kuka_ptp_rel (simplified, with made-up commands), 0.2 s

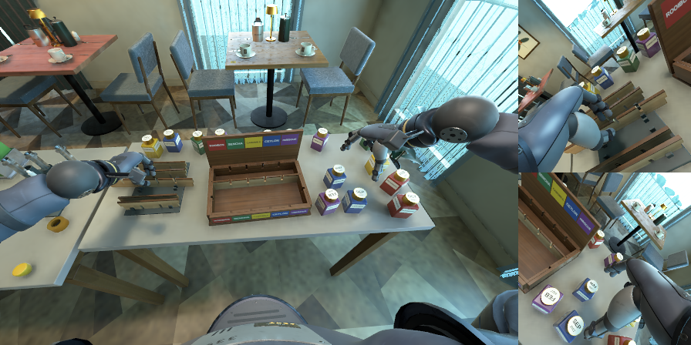R joints 66 84 -60 129 -107 64 -148, 451 -302 174, 0 0 -100, 96 29 0, 96, tips 15 -11 123, 23 106 124, 6 105 125, -10 40 66, -21 39 59. L joints 42 74 -54 124 37 -56 56, 515 299 86, 18 -2 -98, -98 6 -18, 19, tips 15 -30 124, 24 -64 126, 7 -64 125, -10 -40 66, -21 -40 59. Torso joints 667. Base. Head -5 51. Camera 126 -6 553, 63 -5 -77, -9 -100 0

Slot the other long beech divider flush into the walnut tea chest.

R: PTP_REL {A1 -0.01, A2 0.06, A3 0.00, A4 0.04, A5 0.02, A6 -0.04, A7 0.00}
L: PTP_REL {A1 -0.63, A2 0.43, A3 0.05, A4 -3.75, A5 -0.08, A6 4.88, A7 -2.45}
L: GRIP(18.7)
